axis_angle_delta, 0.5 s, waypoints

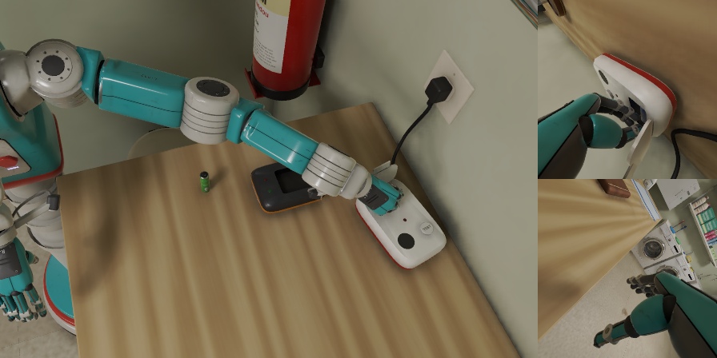R 317 58 72, 0 0 -100, 100 0 0, 63, tips 10 -8 81, 14 69 82, 3 70 83, -8 70 80, -19 69 68. L 319 601 48, -41 71 -57, -91 -33 25, 3, tips 10 -25 82, 15 -37 82, 4 -37 82, -7 -27 44, -14 -26 40. Camera 570 260 678, -45 22 -86, 33 94 7

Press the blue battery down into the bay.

right position: 0.0 0.0 0.0
left position: -0.1 0.0 -0.9; rotation: 0.05 0.99 0.11 0.1; gripper: 0.2; thumb: 0.0 0.0 0.0; index: 0.0 0.0 0.0; middle: 0.0 0.0 0.0; ring: 0.1 0.0 0.0; little: 0.0 0.0 0.0
